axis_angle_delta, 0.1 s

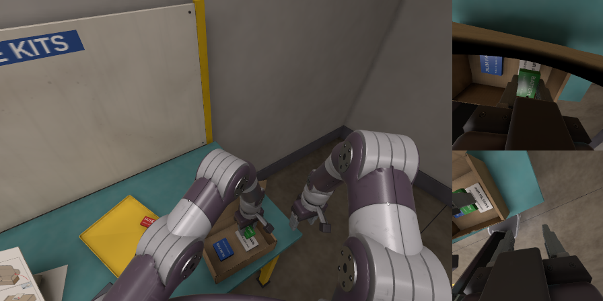R 401 -254 178, -1 1 -100, 34 -94 -1, 60. L 419 -71 90, -2 1 -100, 50 -86 -2, 39. Base. Camera 25 -1 892, 71 1 -70, 2 -100 0

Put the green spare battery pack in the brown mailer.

right position: 0.0 0.0 0.0
left position: 0.1 -0.1 -4.7; rotation: -0.76 -0.65 -0.01 0.7; gripper: 3.1
base: 0.0 0.0 0.0
